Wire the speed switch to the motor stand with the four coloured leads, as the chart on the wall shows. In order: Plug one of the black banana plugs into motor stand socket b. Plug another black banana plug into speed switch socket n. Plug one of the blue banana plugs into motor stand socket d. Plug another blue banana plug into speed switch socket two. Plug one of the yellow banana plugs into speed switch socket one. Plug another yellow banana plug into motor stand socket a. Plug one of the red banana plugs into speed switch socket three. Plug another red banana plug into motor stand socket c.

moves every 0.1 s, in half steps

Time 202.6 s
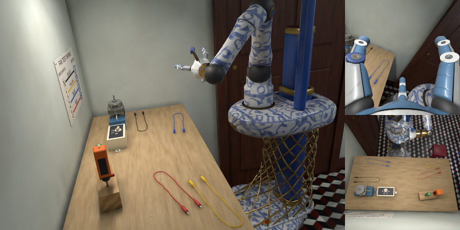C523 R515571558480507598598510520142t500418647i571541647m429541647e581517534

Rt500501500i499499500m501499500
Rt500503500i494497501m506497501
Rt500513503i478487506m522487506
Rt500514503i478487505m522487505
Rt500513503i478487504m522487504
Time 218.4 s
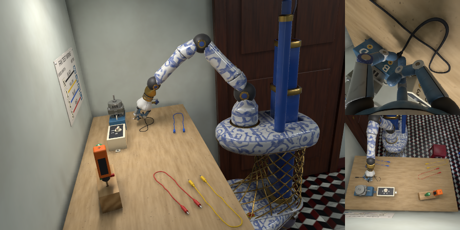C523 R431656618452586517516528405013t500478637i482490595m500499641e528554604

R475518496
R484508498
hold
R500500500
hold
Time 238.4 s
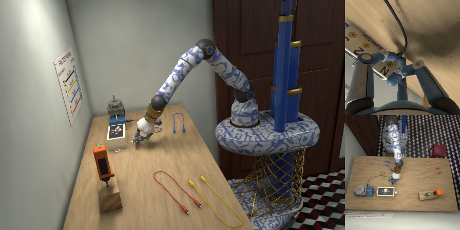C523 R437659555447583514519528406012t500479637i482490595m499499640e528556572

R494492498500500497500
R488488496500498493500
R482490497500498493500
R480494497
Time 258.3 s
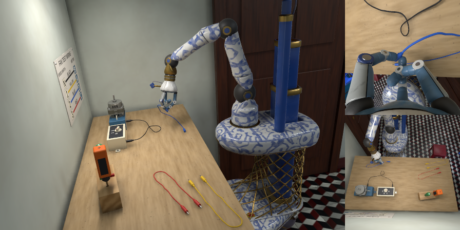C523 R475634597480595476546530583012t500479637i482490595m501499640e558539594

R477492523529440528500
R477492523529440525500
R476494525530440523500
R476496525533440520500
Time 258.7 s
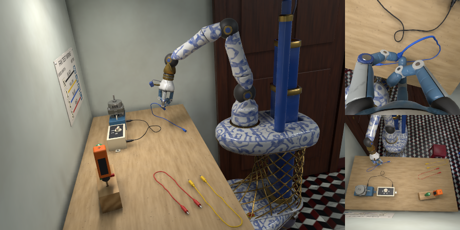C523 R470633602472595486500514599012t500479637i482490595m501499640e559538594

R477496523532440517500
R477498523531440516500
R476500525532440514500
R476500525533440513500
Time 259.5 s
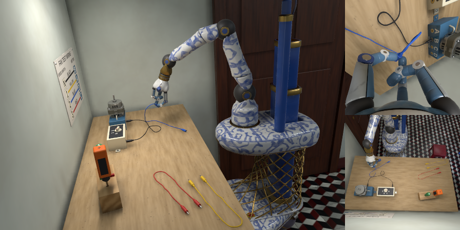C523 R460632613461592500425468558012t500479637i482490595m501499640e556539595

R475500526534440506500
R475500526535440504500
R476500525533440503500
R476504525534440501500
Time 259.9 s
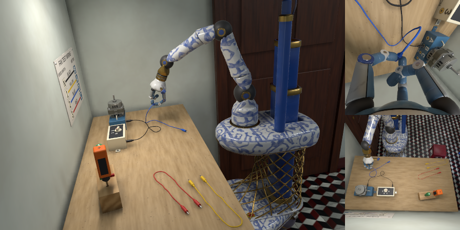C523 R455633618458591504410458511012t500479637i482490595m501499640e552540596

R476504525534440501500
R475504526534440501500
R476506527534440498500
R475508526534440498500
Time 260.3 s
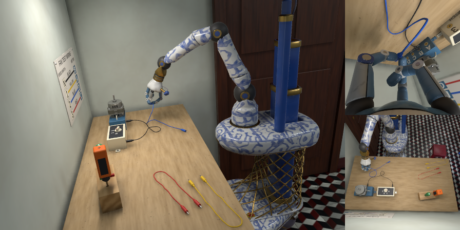C523 R449634624456589507416461462012t500479637i482490595m501499640e548542599

R476512525534440498500
R475514526536440500500
R476520525537440498500
R475524526537440498500
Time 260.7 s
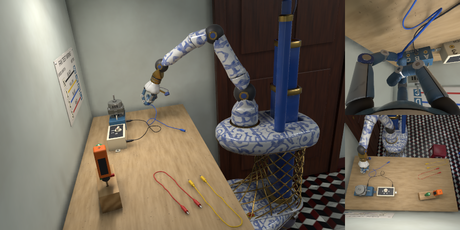C523 R444638629453588510442478422012t500479637i482490595m501499640e544545603

R475528526537442498500
R476534525537444498500
R473540522538444499500
R467548523540444498500
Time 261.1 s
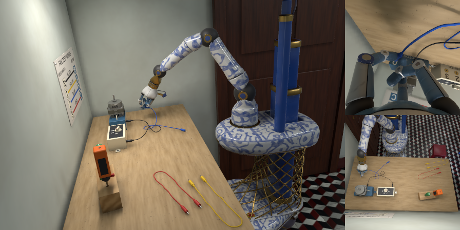C523 R438645634450586513479503402012t500479637i482490595m501499640e538549609

R460554522540446498500
R452554516536454500500
R446550511528464499500
R449540504518478499500
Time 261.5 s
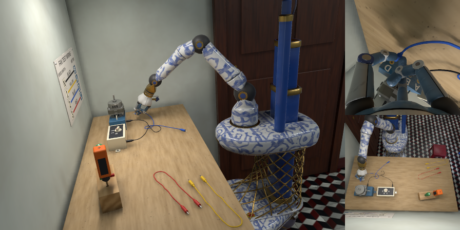C523 R428656638447583516511526404012t500479637i482490595m501499640e528557613

R458526498509490502500
R475510496
hold
hold
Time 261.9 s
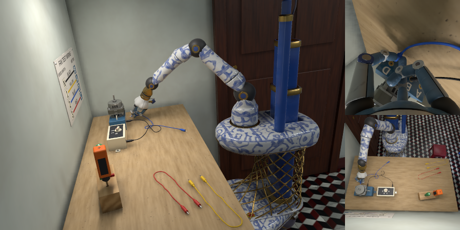C523 R423658637446583517513528405012t500479637i482490595m501499640e523561613

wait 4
R502500501
hold
hold
R500498500
hold
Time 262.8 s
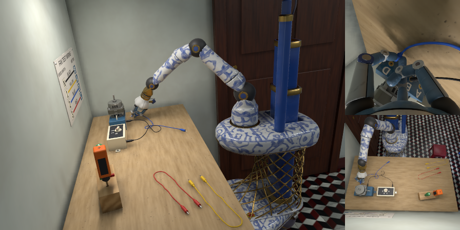C523 R424658638446583517513528405012t500479637i482490595m501499640e523561613

R496496499501502498500
R487492497501502496500
R482492497499502494500
R480494497500502497500
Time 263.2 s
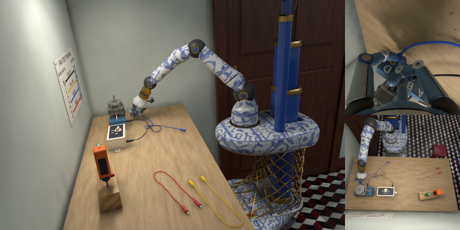C523 R422657637448584518512528405012t500479637i482490595m501499640e522562612

R480496497
R484498498
R488500499
R487500497501498506500
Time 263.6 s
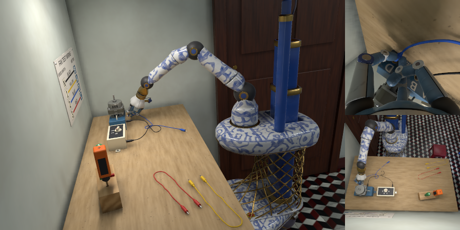C523 R418657637449584518512528405012t500479637i482490595m501499640e519564612

R484500498500498507500
R482500497498498506500
R484500495
R490502497
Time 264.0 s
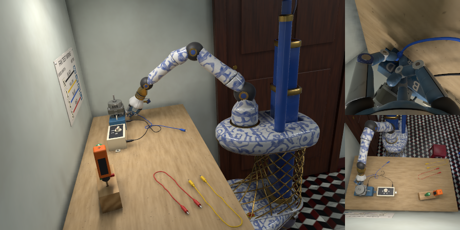C523 R416657637446582517512528405015t500479637i482490595m505499638e519565612

R492500497t500507500m492502503
Rt500512498m487503505
Rt500516495m483503507
Rt500516492m485498505
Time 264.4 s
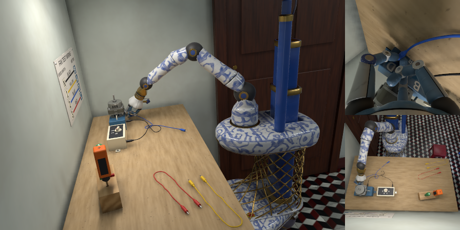C523 R415657637446582517512528405011t500483638i482490595m499504641e518565612

Rt500513492m488493504
R495502494500500500500t500509493m492488501
Rt500488500m496484499
Rt500487499m500482496
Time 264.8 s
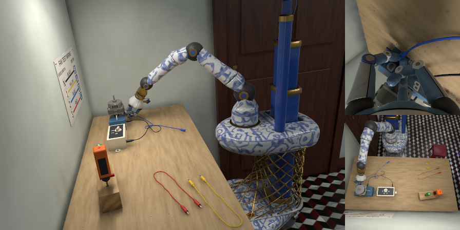C523 R415657636445582517512528405012t500482638i482490595m498502642e518565612

Rt500487498m503481493
Rt500487497m504487493
Rt500492499m504492493
Rt500500502m503498494
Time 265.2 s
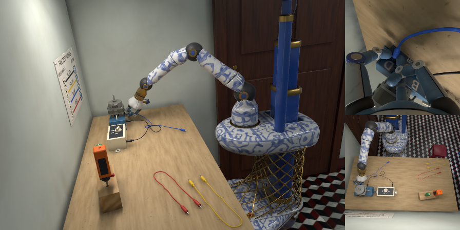C523 R415657635445582517513528405025t500465635i482490595m502493639e518565612

Rt500506504m501504497
Rt500505504m499508499
R500500503t500503503m496511502
Rm493511506
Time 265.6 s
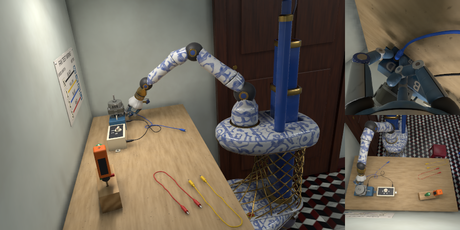C523 R415657636445582517512528405020t500470640i482490595m503501636e518565612

Rt500500501m490508508
Rm492499506
Rt500499501m494491504
R504498498m496485501
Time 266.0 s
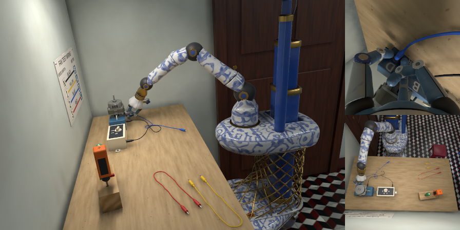C523 R415657636445582517512528405021t500470641i482490595m499505642e518565612

R516498502500498500500m499482498
R525500507500496500500m502485495
R526504512m508491492
R521504511500498500500t500503496m510498492
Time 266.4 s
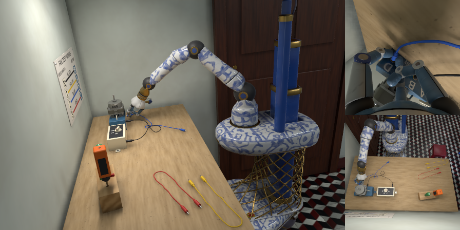C523 R419658636445582516514528405023t500469642i482490595m497493643e521563613

Rt500504496m509506494
Rm507512496
Rm502516498
Rm497506502
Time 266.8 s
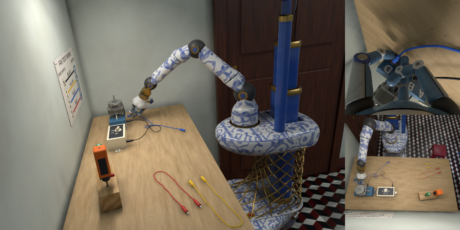C523 R420658638445582516514528405021t500472638i482490595m507504636e522562614

Rt500518500m495497503
Rt500517501m495493503
Rt500516501m497495502
Rt500512499m498496501
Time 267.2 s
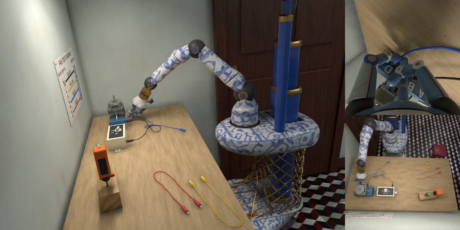C523 R420658638445582516514528405010t500485641i482490595m502503640e522562614

R498500499t500518493m498492501
Rt500522487m497487499
Rt500521488m497483498
Rt500519488m499483495
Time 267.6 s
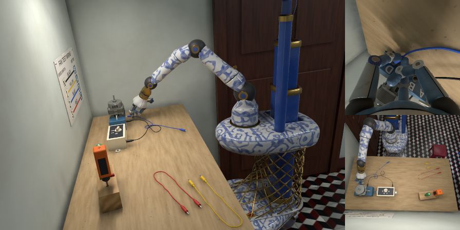C523 R421658638445582516514528405009t500489643i482490595m501505642e522562614

Rt500518489m501482493
hold
hold
R496498499
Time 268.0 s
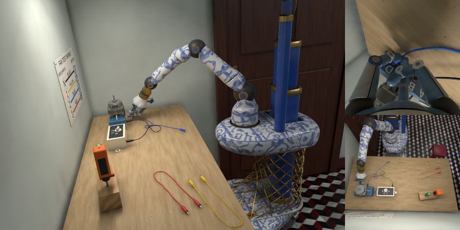C523 R421658638445582516514528405008t500489643i482490595m501505642e522562614

R496492502
R494492501
R494496498
R491498498
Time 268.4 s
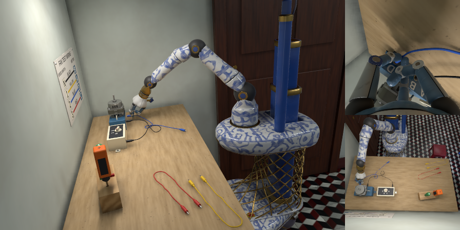C523 R420657639445582516514528405008t500489643i482490595m502505642e522562615

R490500497
R488500496
R489500494
R489500494
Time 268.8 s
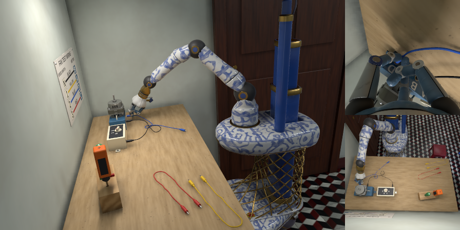C523 R420656639445582516514528405008t500490643i482490595m503505641e522563615

hold
hold
hold
R490500493
R486500492
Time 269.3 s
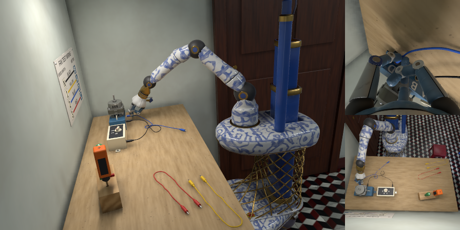C523 R419656639445582516514528405009t500490643i482490595m503506641e522563615

hold
R483502492
hold
R489500491
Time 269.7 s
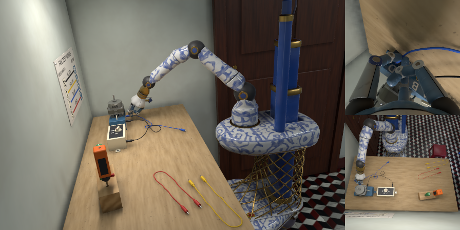C523 R418656639445582516514528405009t500490643i482490595m503506641e521563615

hold
hold
R495502494
R501502496
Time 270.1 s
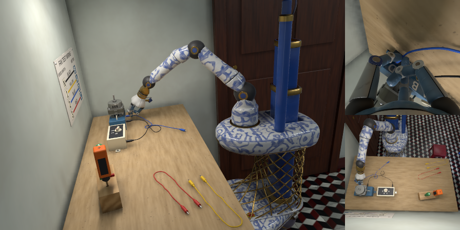C523 R418656639445582516514528405009t500490643i482490595m503505641e521563615

R505502494
R508502493
hold
R504502495
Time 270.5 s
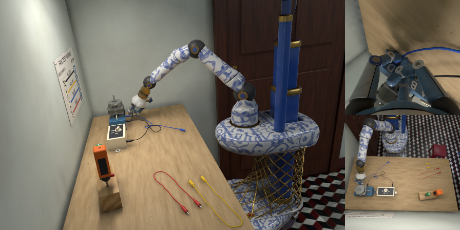C523 R419656638444582516514528405008t500489643i482490595m502505642e522562614

hold
hold
Rt500484500m498490496
Rt500485500m497486494
Rt500486500m497485493
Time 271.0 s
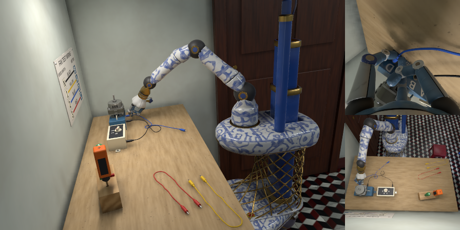C523 R419657637445582515515528405015t500476643i482490595m499497639e522562614

Rt500486498m498488494
Rt500486498m500492496
Rt500492500m502495498
Rt500498501m504499501
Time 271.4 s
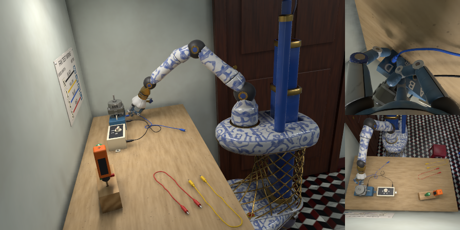C523 R419657637445582515515528405025t500463642i482490595m499496638e522562614

Rm506502502
Rt500501501m506505502
Rm504505501
Rm501505500
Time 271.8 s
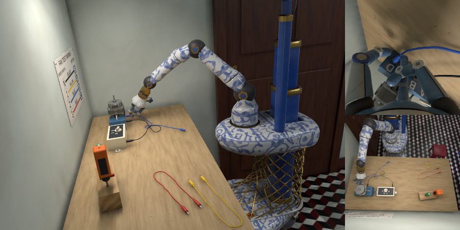C523 R419657638445582515514528405025t500464643i482490595m505502641e522562615

Rm497501499
Rm496498499
R504498498t500502499m496497499
R525476494493508500500
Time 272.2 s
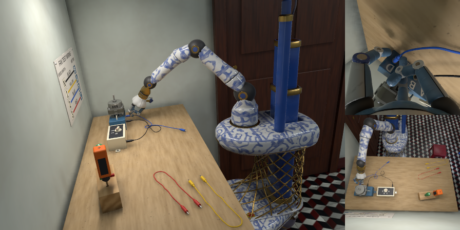C523 R420656638445582515514527405022t500465643i482490595m501501640e522562615

R551452489484520501500t500502499m499499500
R562444482473536499500t500501499
R558454474465548496500t500501499
R548466471461554495500
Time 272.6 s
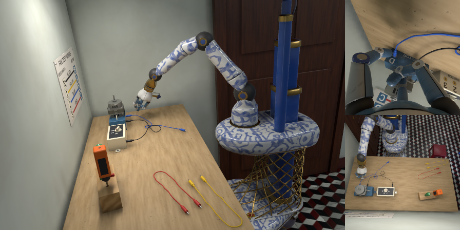C523 R432646633449585514487508401020t500467642i482490595m501500640e532553611

R545474471460558497500
R542482472461560498500
R539486469463560499500
R538488471463560499500
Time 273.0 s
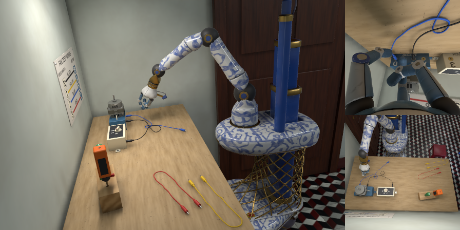C523 R441643627454588511447482417020t500467642i482490595m501500640e538548605

R539490472466560499500
R538494474466560499500
R538496471466560499500
R536496472468560498500
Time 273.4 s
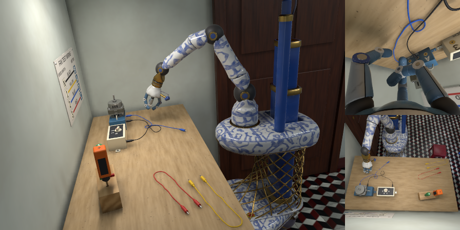C523 R449641621458591508418466454020t500467642i482490595m501500640e543545600

R538496471468560498500
R539498472468560496500
R538498474468562496500
R538500474469562494500
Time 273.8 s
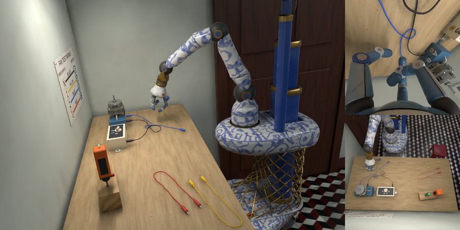C523 R457641615463593505407463503020t500467642i482490595m501500640e548542596

R536500472470562492500
R536500472471562488500
R536498472471564488500
R538500474473564486500
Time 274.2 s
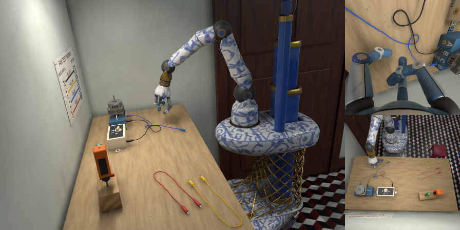C523 R465641609471596501417474550020t500467642i482490595m501500640e552541594

R537500475474562485500
R535500474476562482500
R535500474477562477500
R534502473478562476500
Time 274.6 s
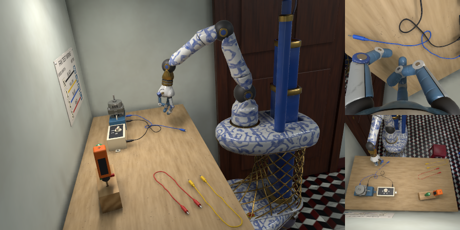C523 R473641604483598494447496585020t500467642i482490595m501500640e553540592

R534502476481562475500
R534504476484562472500
R534504476485562471500
R532506474486560466500
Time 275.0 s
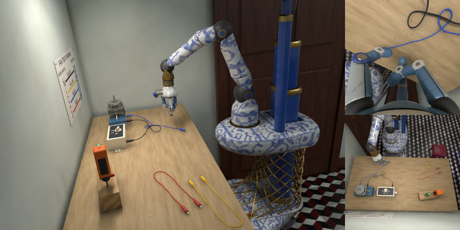C523 R481642598498599487490513599020t500467642i482490595m501500640e552541591

R531506476490558464500
R533510477492558461500
R533510477493558460500
R531514476496556456500
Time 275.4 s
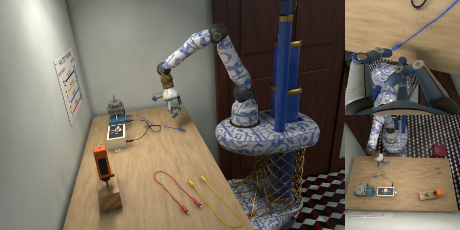C523 R488644593519596478536514592020t500467642i482490595m501500640e546543590

R530518478500554454500
R526522479503546457500e451526482
R523526483502540461500e451528482
R518534486503530470500
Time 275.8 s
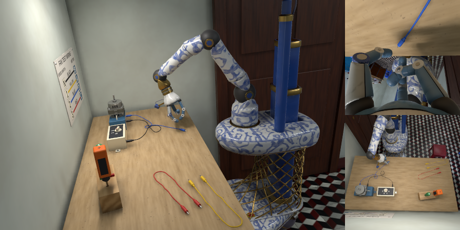C523 R494648589538588470566497575020t500467642i482490595m501500640e536548586

R513538493501520478500
R506526495501510488500
hold
R503502500
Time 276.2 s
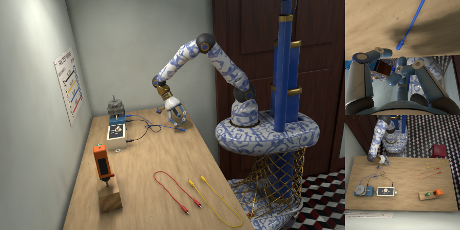C523 R495653588542585468570492571020t500467642i482490595m501500640e531552585

hold
R500500500t500488501
Rt500501500
Rt500503499
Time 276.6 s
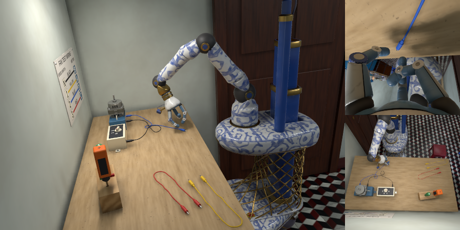C523 R495653588542585468570492571022t500463642i482490595m501500640e531552585

Rt500506499
hold
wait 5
R503518500498494499500
R504534501497490500500
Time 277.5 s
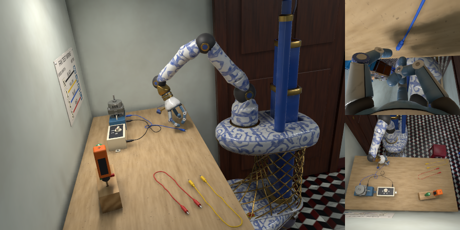C523 R496654588543585469569492572020t500467641i482490595m501500640e530552585

R503538500499490502500
R503532500
R501526498
R500518500
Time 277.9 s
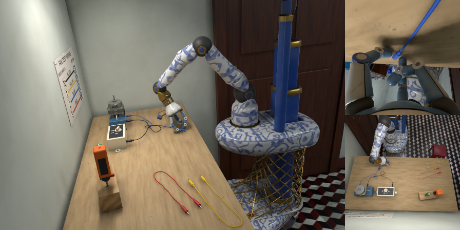C523 R496661587544585470565493575019t500468641i482490595m501500640e526555585

Rt500502498
R500510503t500502498
hold
hold
